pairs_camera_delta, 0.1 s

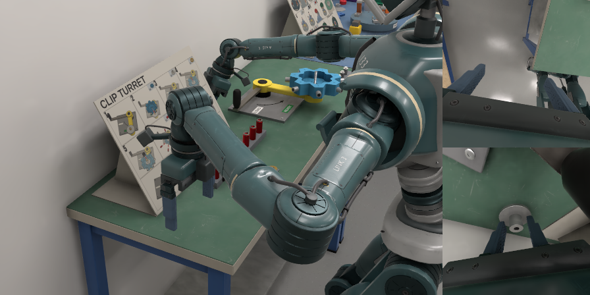R -53 -120 1756, -41 85 34, 30 48 -82, 39. L -58 110 1047, -1 86 50, 53 -42 74, 110. Base. Camera 798, 1 -87 -50

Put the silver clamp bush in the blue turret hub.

R: grip=-39 | base forward=+0 left=+0 turn_left=+0.0
